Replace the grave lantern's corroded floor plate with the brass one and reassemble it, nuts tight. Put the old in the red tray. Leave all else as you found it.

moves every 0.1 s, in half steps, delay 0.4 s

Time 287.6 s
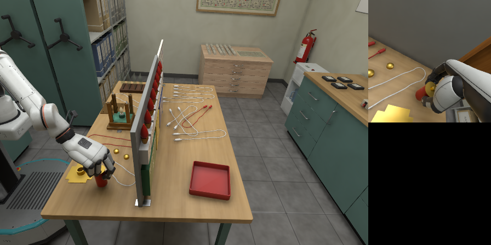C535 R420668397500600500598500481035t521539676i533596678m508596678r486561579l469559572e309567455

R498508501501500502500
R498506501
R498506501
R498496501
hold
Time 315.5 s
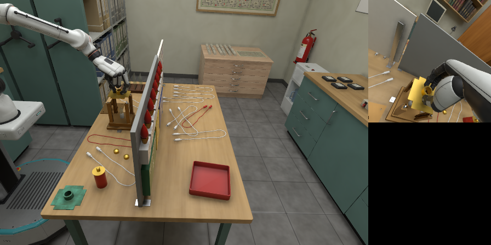C535 R417633511506600502598495484023t521543676i534588678m509587678r485561579l469559572e281543495

R496506498498504501500
R495518499497506502500t503525492i497486495
R495528499497504502500
R496526498
R495516499
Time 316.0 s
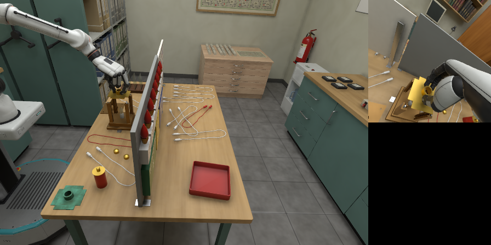C535 R416633510506600502598495484023t521543676i534588678m509587678r485561579l469559572e280543495

R495504499
R496498498
R500498496
hold
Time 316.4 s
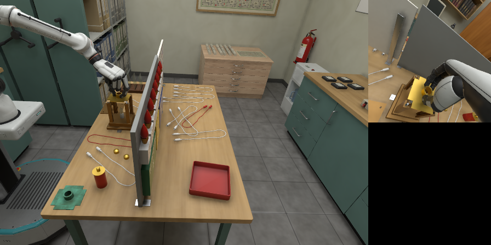C535 R416639510504600500598496481023t521542676i534588678m509587678r485561579l469559572e282544496

R501498497
R503498501
R501498502
R498498504
